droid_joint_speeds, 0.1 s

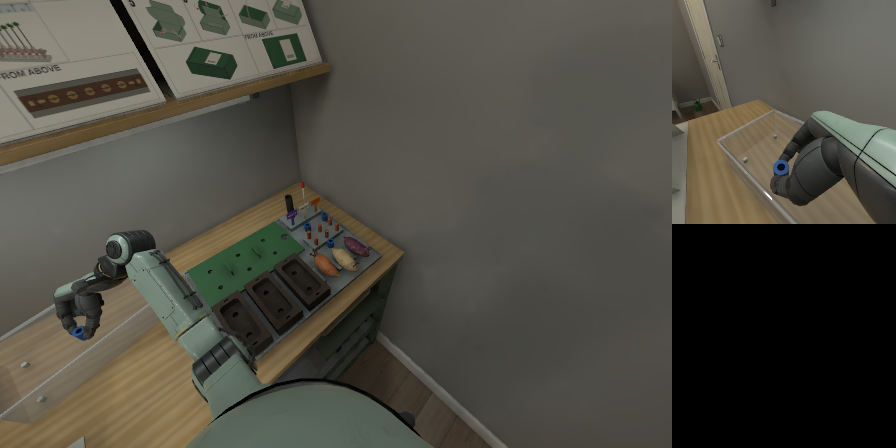R joints -32 37 80 44 -91 -6, 518 500 129, -49 29 -82, 48 88 2, 10, tips 19 36 148, 21 75 150, 8 54 76, -14 51 67. Torso joints 626. Base. Camera 108 -22 748, 68 -19 -71, -27 -96 0

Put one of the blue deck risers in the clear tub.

[-0.14, 0.18, -0.49, 0.11, 0.12, -0.24, 1.00, 0.000, 0.000, 0.000, 0.000, 0.000, 0.000, 0.000, 0.000, 0.000, 0.000, 0.000, 0.000, 0.000, 0.000, 0.000, 0.00]
